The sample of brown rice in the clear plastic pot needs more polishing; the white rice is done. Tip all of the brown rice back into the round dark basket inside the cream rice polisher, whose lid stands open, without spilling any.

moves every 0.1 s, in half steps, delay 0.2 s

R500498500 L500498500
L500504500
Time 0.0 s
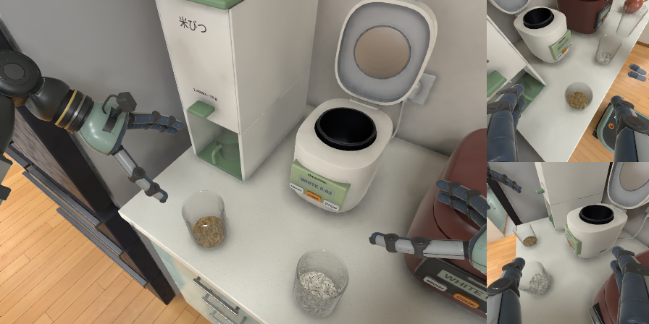C548 R557600311453552571584503554126t500425646i512574647m488574647e565571255 L460599344566575507496512401126t500575645i512426647m488426647e412561317

L497512500497502500500
L493532499493506499500
L486554497490508496500
L479578493487510496500
L472596489486510494500
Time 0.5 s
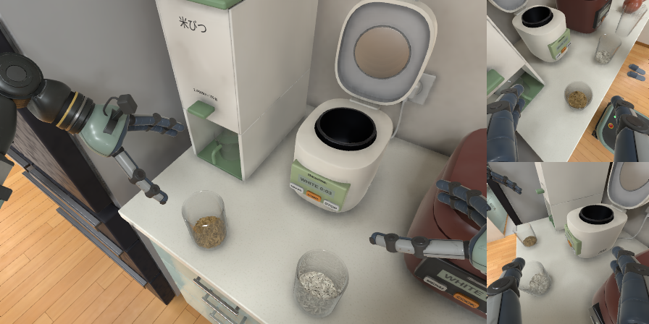C548 R557600311453552571584503554126t500425646i512574647m488574647e565571255 L459601344567574504495510401126t500575645i512426647m488426647e412564319

L475598486486510494500
L486592486489508494500
L497572489492506497500
L506550491494504497500
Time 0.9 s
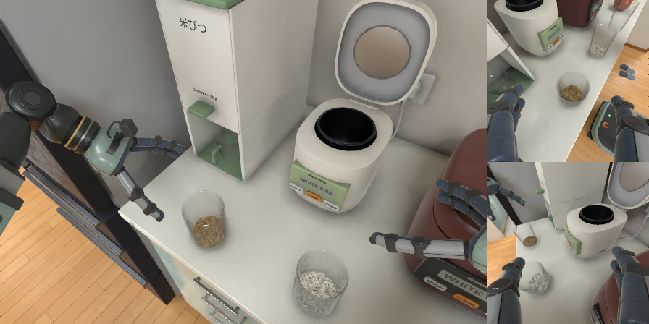C548 R557600311453552571584503554126t500425646i512574647m488574647e565571255 L455616342569572495490503401126t500575645i512426647m488426647e408577321

L507530496
hold
hold
hold
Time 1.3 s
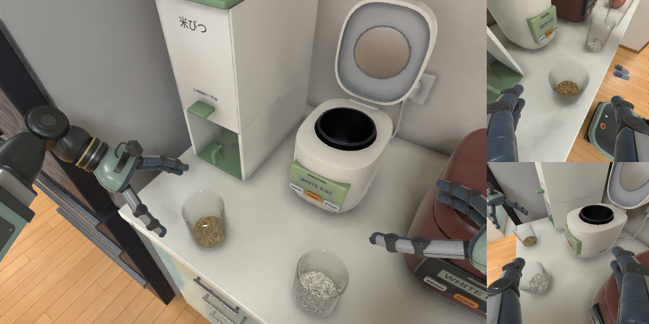C548 R557600311453552571584503554126t500425646i512574647m488574647e565571255 L456624341570571491487500401126t500575645i512426647m488426647e408583322

hold
L506506500t500494500i500507500m500507500
L513516499t500488500i500512500m500512500
L528534497t500489500i500511500m500511500
L540550494i500499500m500499500
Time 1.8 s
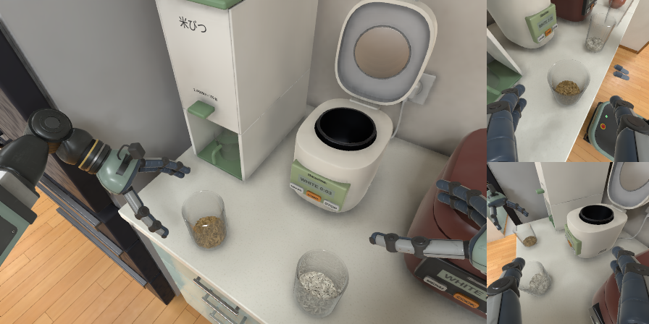C548 R557600311453552571584503554126t500425646i512574647m488574647e565571255 L457626340570571491487500401118t500569646i512433647m488433647e408584322

L549562493t500495502i500504501m500504501
L552568493t500501500i500504500m500504500
L551564494t500500499i500503499m500503499
L544556496t500499499i500502499m500502499
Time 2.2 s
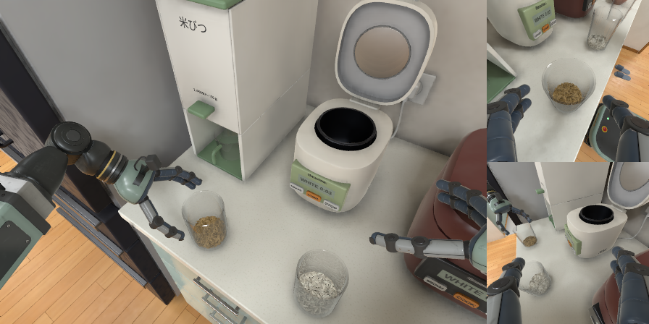C548 R557600311453552571584503554126t500425646i512574647m488574647e565571255 L464635339570571491487500401106t500562647i512439647m488439647e414591321

L533542496t500493501i500505501m500505501
L523528497t500481502i500515502m500515502
Lt500497500i500503500m500503500
L507506499t500506499i500496499m500496499
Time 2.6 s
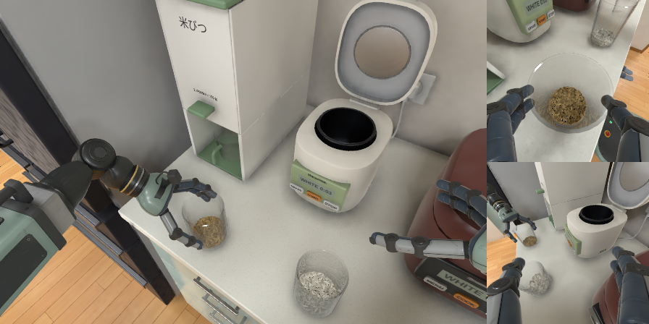C548 R557600311453552571584503554126t500425646i512574647m488574647e565571255 L470643339570571491487500401092t500554647i512445648m488445648e419597321

Lt500510498
Li500495499m500495499
hold
hold
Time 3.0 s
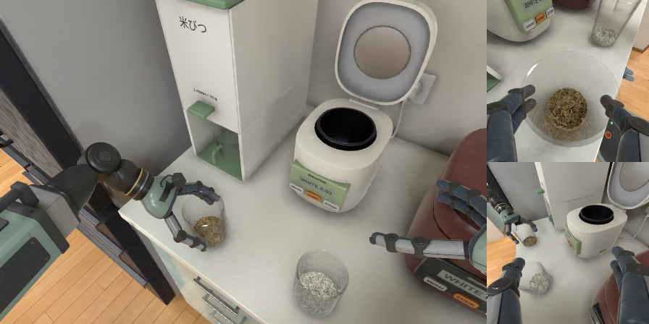C548 R557600311453552571584503554126t500425646i512574647m488574647e565571255 L471644339570571491487500401101t500560646i512442647m488442647e419598321

hold
hold
L499496501
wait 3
Lt500492500i500506500m500506500
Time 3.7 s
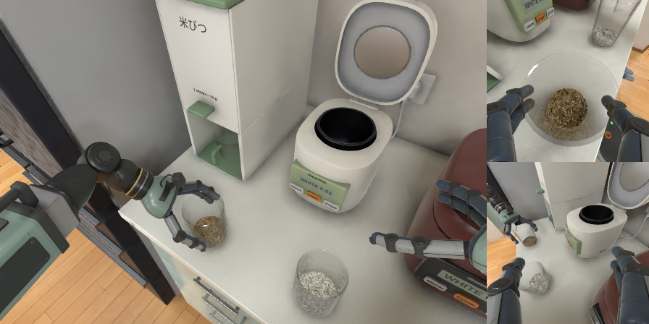C548 R557600311453552571584503554126t500425646i512574647m488574647e565571255 L471643339570571491487500401102t500560645i512441647m488441647e419597321

Lt500486500i500512500m500512500
Lt500488500i500512500m500512500
Li500511500m500511500
Lt500509500i500501500m500505500
Lt500505500i500502500m500501500
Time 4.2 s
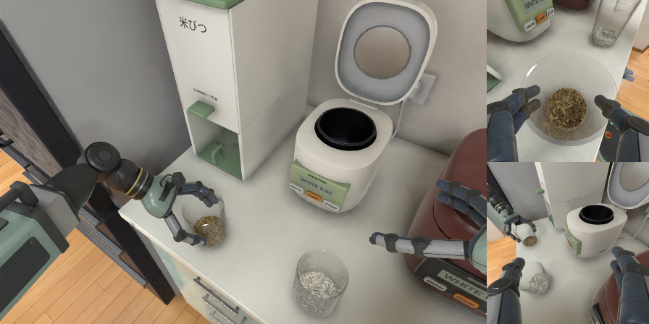C548 R557600311453552571584503554126t500425646i512574647m488574647e565571255 L471643339570571491487500401079t500549646i512452646m488453646e419597321

Lt500495500i500505500m500504500
Lt500483499i500514499m500513499
Lt500483499i500515499m500515499
Lt500483499i500516499m500515499
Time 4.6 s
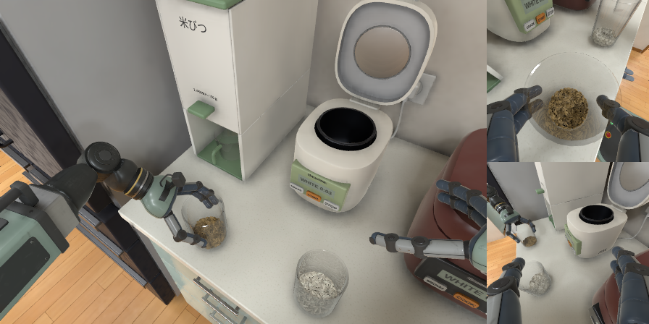C548 R557600311453552571584503554126t500425646i512574647m488574647e565571255 L471643339570571491487500401079t500551646i512454646m488455646e419597321

Lm500515499
hold
hold
L499490499
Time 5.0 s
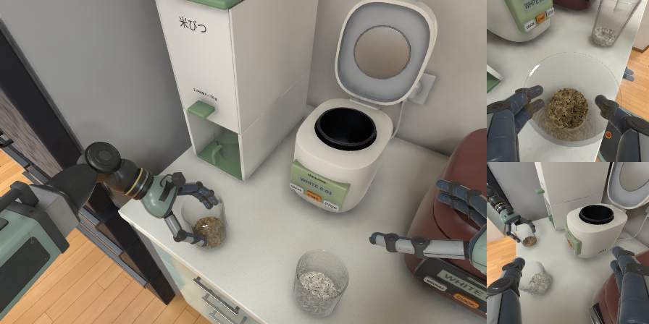C548 R557600311453552571584503554126t500425646i512574647m488574647e565571255 L471643339570571491487500401077t500550645i512455646m488456646e419597321

L500482500
L504464499
L508446497
L518422496
L528404494500498500500
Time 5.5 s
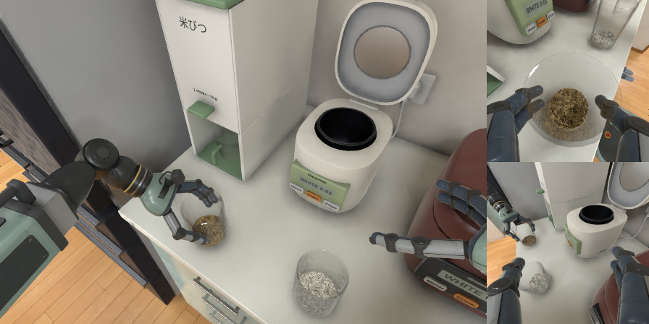C548 R557600311453552571584503554126t500425646i512574647m488574647e565571255 L471639339570571491487500401077t500550645i512455646m488457646e420594321

L545390491500494497500
L561382490500492494500
L576380488499488493500
L589382490499486490500
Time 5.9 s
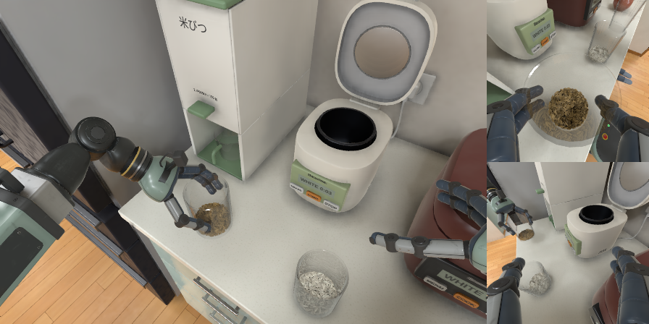C548 R557600311453552571584503554126t500425646i512574647m488574647e565571255 L477623338571570493490500401077t500550645i512455646m488457646e424582319

L598390493499482487500
L605398497499478484500
L610408502496472482500
L613418508490468479500
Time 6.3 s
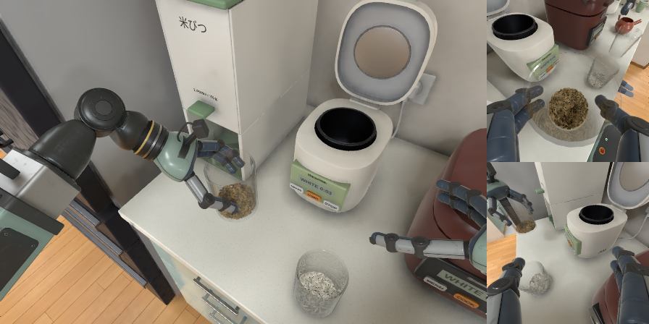C548 R557600311453552571584503554126t500425646i512574647m488574647e565571255 L492606336575567499499500400077t500550645i512455646m488457646e434570316

L610432517484464476500
L606444524480462475500
L600460529476462473500
L593472534473462473500
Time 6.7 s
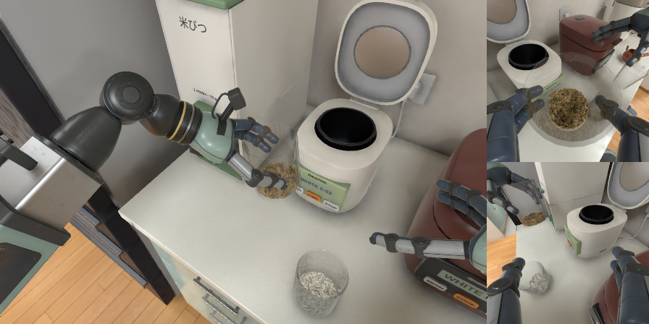C548 R557600311453552571584503554126t500425646i512574647m488574647e565571255 L510594339581558509517492402077t500550645i512455647m488457647e446564314

L586484538469462472500
L584492541466462472500
L581498544465464473500
L581504544462468473500
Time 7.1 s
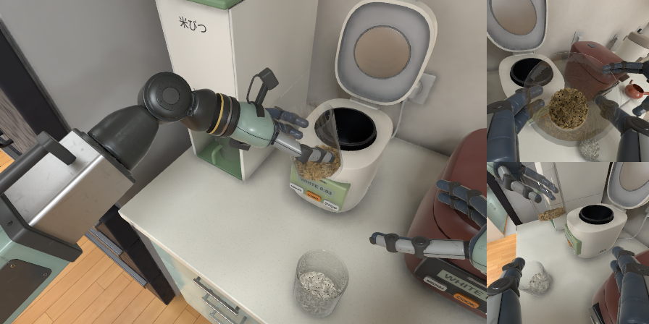C548 R557600311453552571584503554126t500425646i512574647m488574647e565571255 L525590344586548518534473410077t500550645i512455647m488457646e457566315

L582506545462470473500
L584508544459472473500
L585508542459474476500
L582508539460476477500
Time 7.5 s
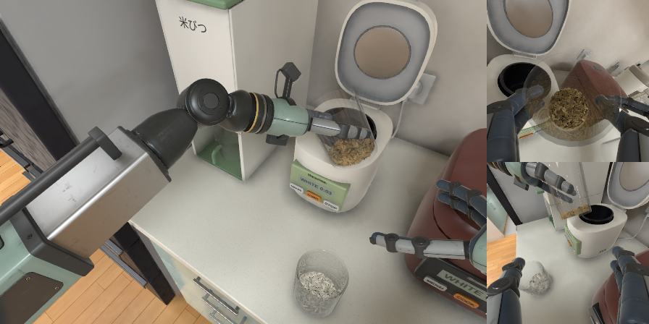C548 R557600311453552571584503554126t500425646i512574647m488574647e565571255 L537591351588541523542452423077t500550645i512455647m488457647e464569318

L575506532463480480500
L564504527469484483500
L548502520477490489500
L534500511486494492500
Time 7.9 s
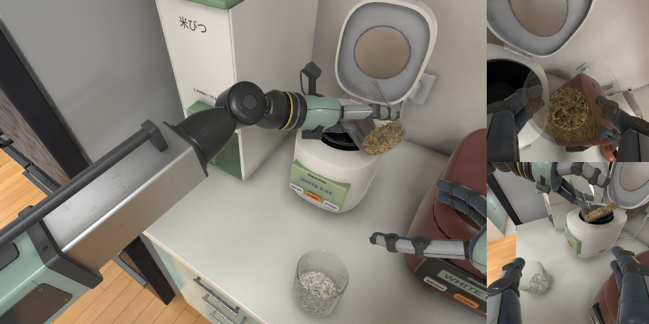C548 R557600311453552571584503554126t500425646i512574647m488574647e565571255 L552592357590536526544431443077t500550645i512455647m488456647e478573324

L518498507491496494500
hold
hold
hold
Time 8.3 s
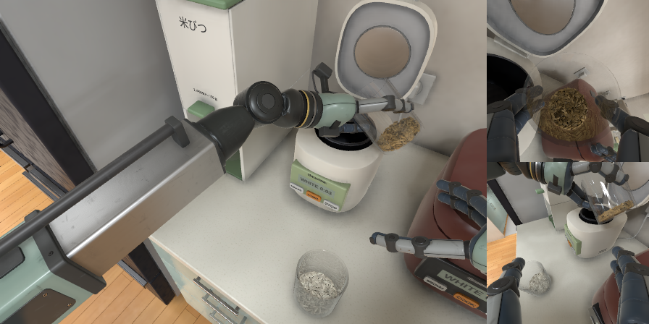C548 R557600311453552571584503554126t500425646i512574647m488574647e565571255 L556592359590534526543425449077t500550645i512455647m488456647e482574326

hold
hold
hold
hold
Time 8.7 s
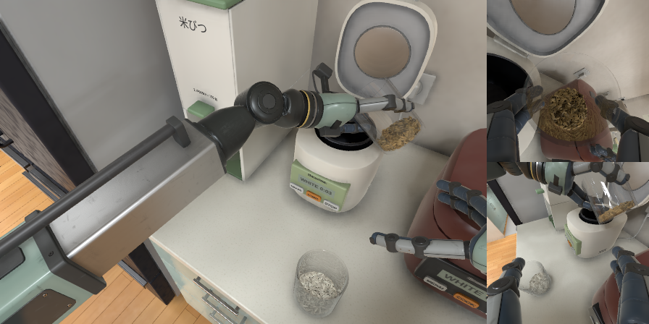C548 R557600311453552571584503554126t500425646i512574647m488574647e565571255 L556592359590534526543425450077t500550645i512455647m488456647e482574326

hold
hold
hold
hold
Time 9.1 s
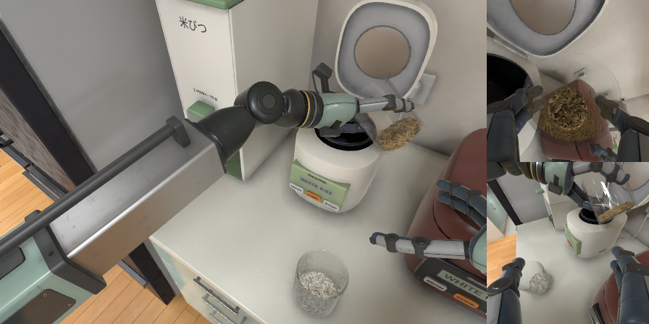C548 R557600311453552571584503554126t500425646i512574647m488574647e565571255 L556592359590534526543425450077t500550645i512455647m488456647e482574326

hold
hold
L504500501497498497500
L510502504493496493500
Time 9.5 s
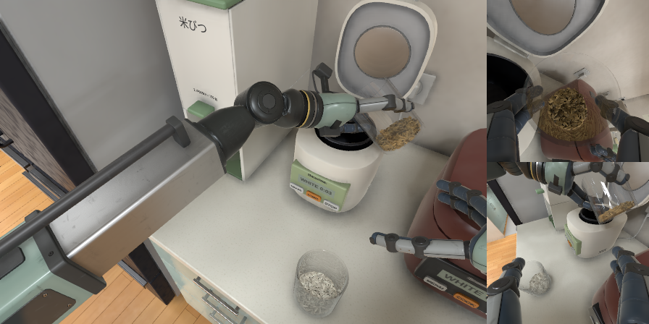C548 R557600311453552571584503554126t500425646i512574647m488574647e565571255 L556592359590534526543425450077t500550645i512455647m488456647e482574326

L521506510484492487500
L528510517476488479500
L535512521466484472500
L538512524459482468500
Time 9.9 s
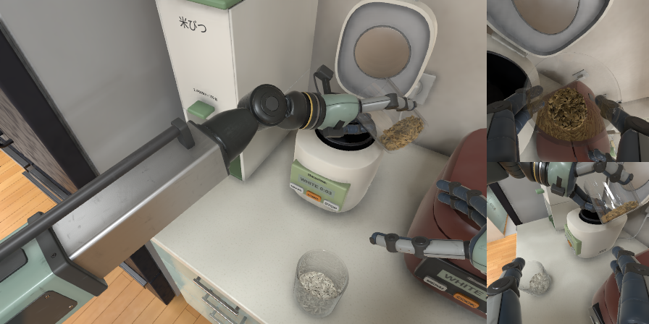C548 R557600311453552571584503554126t500425646i512574647m488574647e565571255 L559593360591531527540420456077t500550645i512455647m488456647e485576327

L534508525455480466500
L527506524452482466500
L518500521450484468500
L510496518450486468500
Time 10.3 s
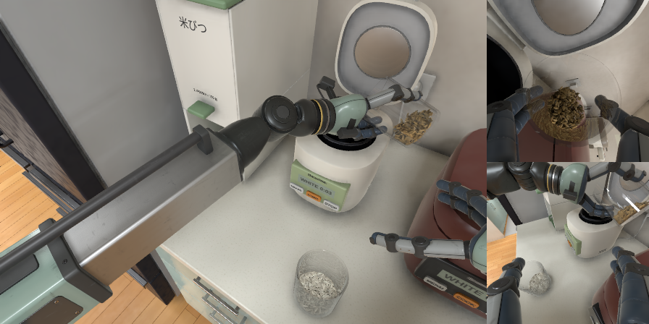C548 R557600311453552571584503554126t500425646i512574647m488574647e565571255 L564595364593522530530407477077t500550645i512455647m488456647e488581329

L503494514453486470500
L496492513456488473500
L493490510460490475500
L490488510463492477500
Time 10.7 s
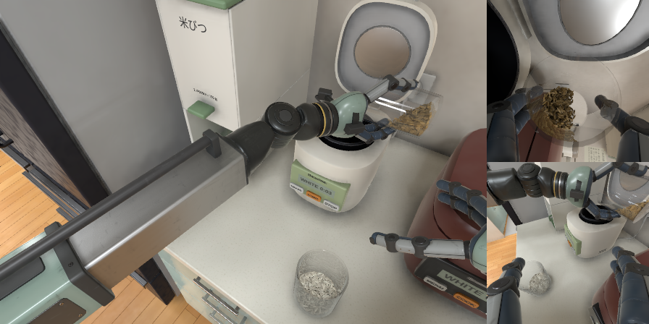C548 R557600311453552571584503554126t500425646i512574647m488574647e565571255 L566594367593514533512401508077t500550645i512455647m488456647e490586330

L489490509465494479500
L489490509465494482500
L489492509466496483500
L489492509466496483500
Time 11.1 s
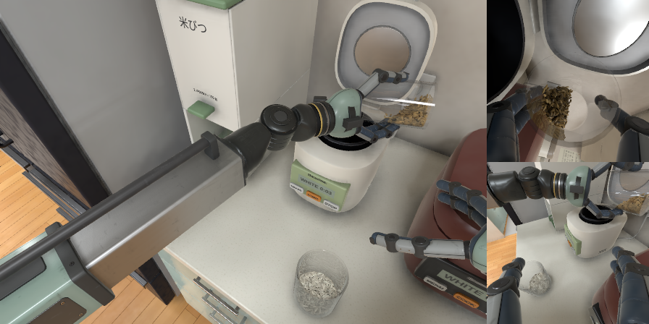C548 R557600311453552571584503554126t500425646i512574647m488574647e565571255 L565593368593510534501403526077t500550645i512455647m488456647e489587331

L489494509466496483500
L489494509466496483500
L490494510466496483500
L489494511466496483500
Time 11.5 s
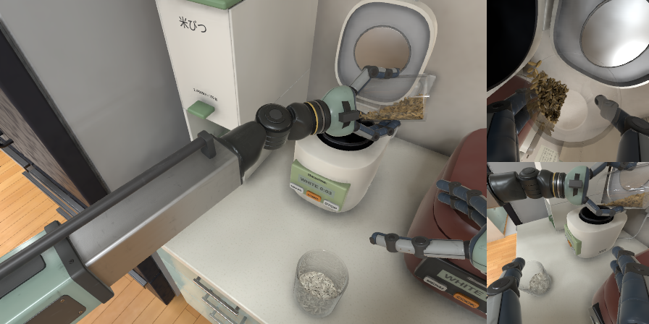C548 R557600311453552571584503554126t500425646i512574647m488574647e565571255 L563592370594509534492411544077t500550645i512455647m488456647e488587332

L489494511467496485500
L487496510466496486500
L487496510466498486500
L487496510465498485500
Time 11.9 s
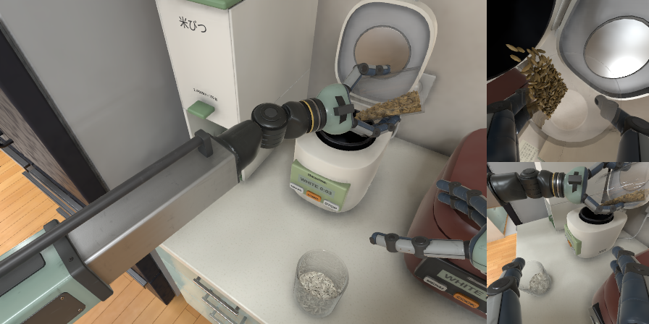C548 R557600311453552571584503554126t500425646i512574647m488574647e565571255 L562592371593507535483421559077t500550645i512455647m488456647e487588333

L487496510465498485500
L487498510466498486500
L487498510466498486500
L487498510467498487500
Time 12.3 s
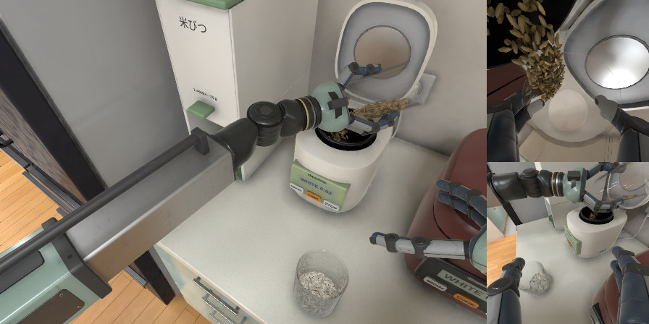C548 R557600311453552571584503554126t500425646i512574647m488574647e565571255 L560592373593506535476438575077t500550645i512455647m488456647e485588334

L492498509472498489500
L494498506477498492500
hold
hold
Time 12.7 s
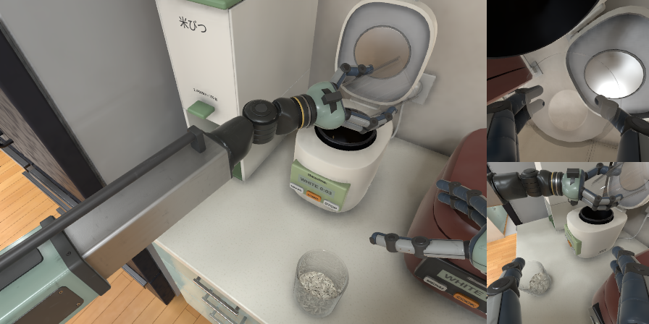C548 R557600311453552571584503554126t500425646i512574647m488574647e565571255 L558592375593506535472453583077t500550645i512455647m488456647e484588336

L497496500
hold
hold
hold
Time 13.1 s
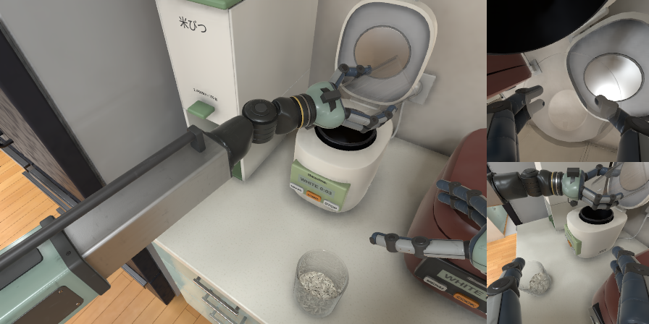C548 R557600311453552571584503554126t500425646i512574647m488574647e565571255 L558592375593506535471455585077t500550645i512455647m488456647e483588336

hold
hold
hold
L491496494504500501500
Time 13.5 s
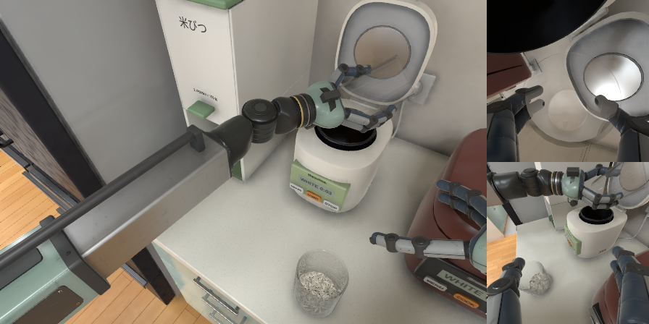C548 R557600311453552571584503554126t500425646i512574647m488574647e565571255 L558592375593506535471455585077t500550645i512455647m488456647e483588336

L484494487508500503500
L467488473518502507500
L452484461527502510500
L431484445540504517500
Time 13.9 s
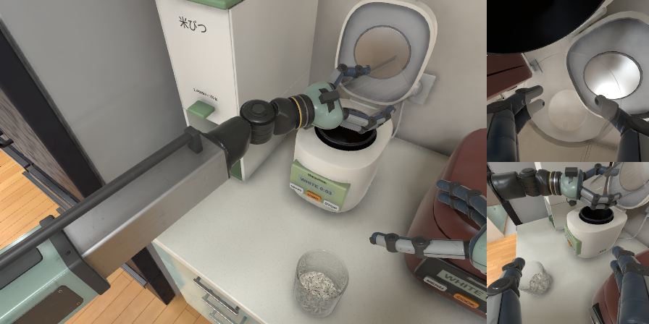C548 R557600311453552571584503554126t500425646i512574647m488574647e565571255 L556591373593506535472451583077t500550645i512455647m488456647e481587334

L415486435550506521500
L404492430559510525500
L401502430564512527500
L404512435565516528500
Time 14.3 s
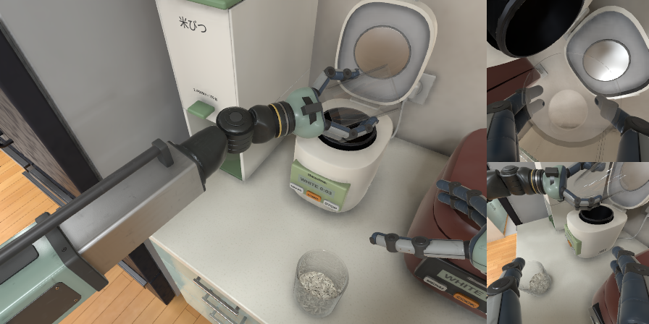C548 R557600311453552571584503554126t500425646i512574647m488574647e565571255 L546589365594507535479433572077t500550645i512455647m488456647e473586328

L406522441565518531500
L409532449567520532500
L414540454565520534500
L418546461565522534500
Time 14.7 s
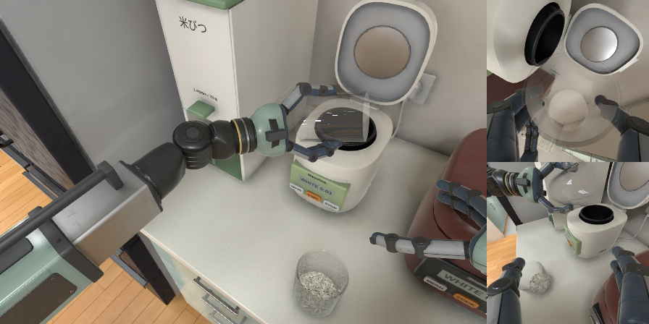C548 R557600311453552571584503554126t500425646i512574647m488574647e565571255 L529592354595511529499408540077t500550645i512455647m488456647e455586317

L422550465564526532500
L425554471564528532500
L429556475562530534500
L431558479562532534500
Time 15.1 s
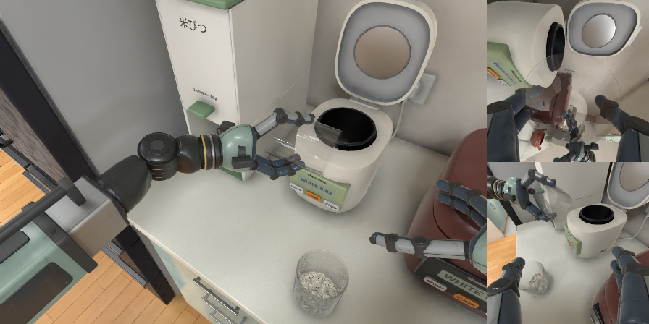C548 R557600311453552571584503554126t500425646i512574647m488574647e565571255 L518599349596518523516402508077t500550645i512455647m488456647e446588315

L433558482562534534500
L435558486560536534500
L438556489560538534500
L439554490558540532500
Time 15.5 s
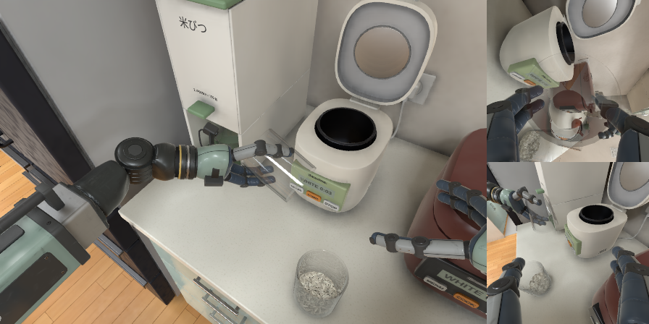C548 R557600311453552571584503554126t500425646i512574647m488574647e565571255 L505610345594530513533412466077t500550645i512455647m488456647e435591315

L441552492558542532500
L441550492557544531500
L442548493557546531500
L442544493554548531500
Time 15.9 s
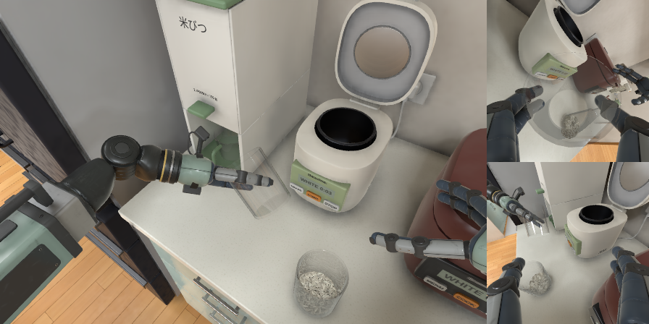C548 R557600311453552571584503554126t500425646i512574647m488574647e565571255 L496619343590544505535435433077t500550645i512455647m488456647e429592318

L442540493552550530500
L439534493551552528500
L441532492551552525500
L441532492550552524500
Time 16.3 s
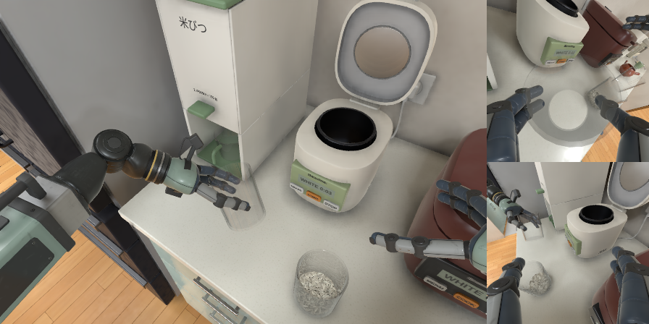C548 R557600311453552571584503554126t500425646i512574647m488574647e565571255 L486627342582557497522463410077t500550645i512455647m488456647e426591321

L442532490547550521500
L443538489542546517500
L446546489534538511500
L458552489521524507500
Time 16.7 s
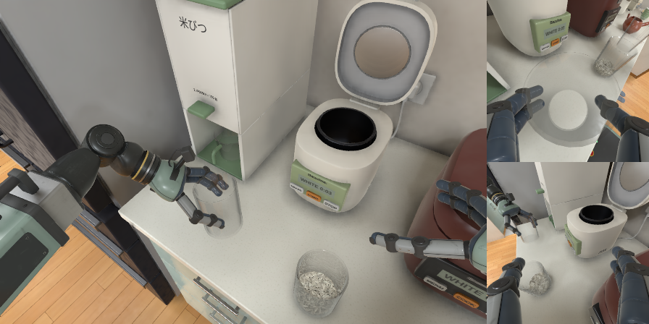C548 R557600311453552571584503554126t500425646i512574647m488574647e565571255 L477632340573568492498490400077t500550645i512455647m488456647e423590322

L472552492
L484542496504504501500
L492532497
L497518500
